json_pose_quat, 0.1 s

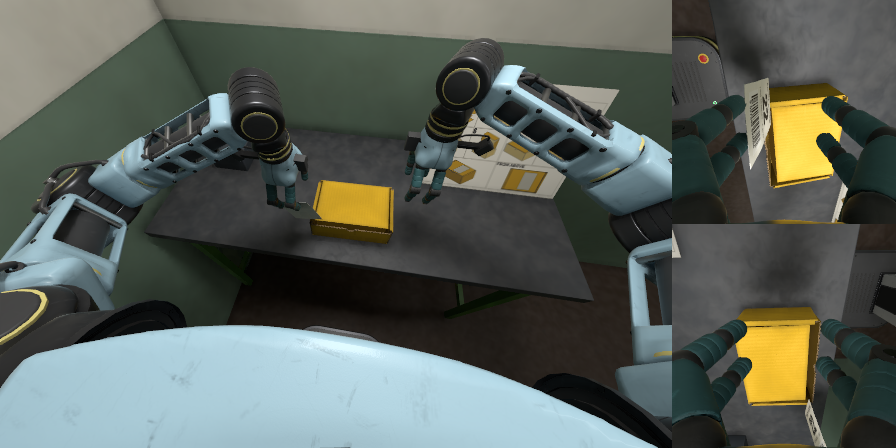R 467 -114 204, 0 0 -100, -100 0 0, 59, tips 18 -38 132, 19 38 131, -19 37 131, -19 -38 131. L 417 158 191, 18 0 -98, 98 -2 18, 61, tips 18 38 131, 19 -39 131, -19 -38 131, -19 38 131. Base. Camera 120 11 586, 49 8 -87, 16 -99 0
{"right": {"position": [0.467, -0.114, 0.204], "rotation": [0.000, 0.708, -0.706, 0.000], "gripper": 0.059, "thumb": [0.018, -0.038, 0.132], "index": [0.019, 0.038, 0.131], "middle": [-0.019, 0.037, 0.131], "ring": [-0.019, -0.038, 0.131]}, "left": {"position": [0.417, 0.158, 0.191], "rotation": [0.063, 0.711, 0.698, 0.062], "gripper": 0.061, "thumb": [0.018, 0.038, 0.131], "index": [0.019, -0.039, 0.131], "middle": [-0.019, -0.038, 0.131], "ring": [-0.019, 0.038, 0.131]}, "base": [0.000, 0.000, 0.000]}

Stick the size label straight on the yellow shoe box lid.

{"right": {"position": [0.479, -0.111, 0.196], "rotation": [0.001, 0.710, -0.704, 0.000], "gripper": 0.050, "thumb": [0.018, -0.033, 0.132], "index": [0.019, 0.033, 0.131], "middle": [-0.019, 0.032, 0.131], "ring": [-0.019, -0.033, 0.131]}, "left": {"position": [0.417, 0.158, 0.196], "gripper": 0.056, "thumb": [0.018, 0.033, 0.131], "index": [0.019, -0.038, 0.131], "middle": [-0.019, -0.033, 0.131], "ring": [-0.019, 0.033, 0.131]}}
